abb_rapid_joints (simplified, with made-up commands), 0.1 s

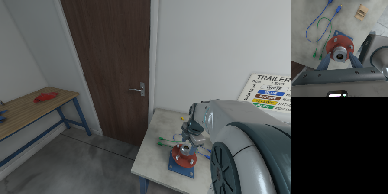R joints 49 -10 38 133 8 55 58, 353 -33 173, 1 1 -100, -96 -28 -1, 62. Torso joints 454. Base. Camera 13 158 668, 85 7 -52, 8 -100 0
MoveAbsJ [49.0,-10.3,37.9,132.9,8.5,55.1,57.6], v10, fine, tool0;
g_MoveTo 61.7;
Set_torso [454.1];
Set_base [0.0,0.0,0.0];

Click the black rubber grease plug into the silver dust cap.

MoveAbsJ [51.0,-5.0,36.1,128.5,4.2,55.5,56.5], v300, fine, tool0;
